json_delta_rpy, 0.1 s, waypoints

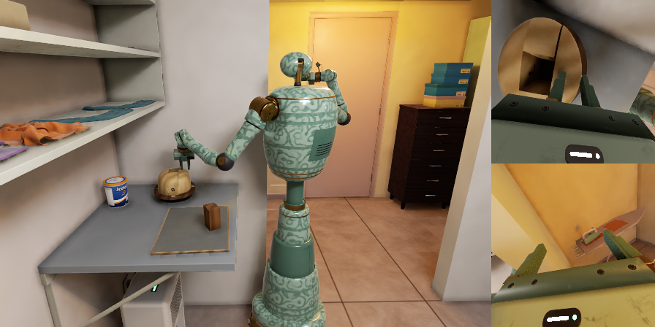R 323 -360 644, 86 50 -7, 48 -86 -18, 110. L 444 449 171, 31 -17 -93, -52 -85 -2, 28. Base. Camera -1029 1234 718, 73 -61 -31, -65 -76 -1

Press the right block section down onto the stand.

{"right": {"position": {"x": -0.7, "y": -0.5, "z": 0.1}}, "left": {"position": {"x": 1.2, "y": 1.2, "z": -19.8}, "rotation": {"roll": -0.1, "pitch": -0.1, "yaw": 0.4}, "grip": 0.07}, "base": {"forward": 0.5, "left": -0.4, "turn_left": 0.0}}
